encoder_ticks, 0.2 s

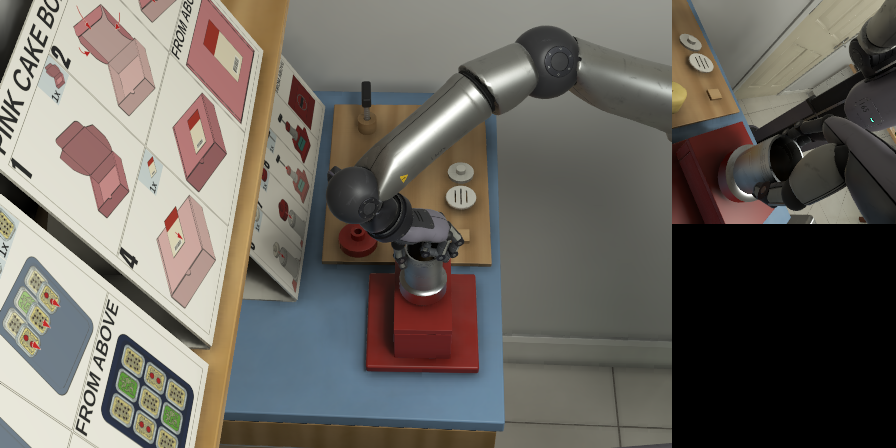R joints 119 10 42 62 148 107 18, 487 -89 163, 0 -1 -100, -97 -24 0, 44, tips 13 12 105, 20 69 105, 5 68 105, -9 36 47. Torso joints 772. Base. Camera 615 860 1352, -1 -65 -76, -100 7 -4
3397,2157,2526,2753,3735,3269,2258,44,13,12,105,20,69,105,5,68,105,-9,36,47,772,0,0,2048

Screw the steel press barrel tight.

3380,2253,2558,2765,3842,3185,2569,30,17,34,100,19,57,104,5,57,103,-9,35,47,773,0,0,2048
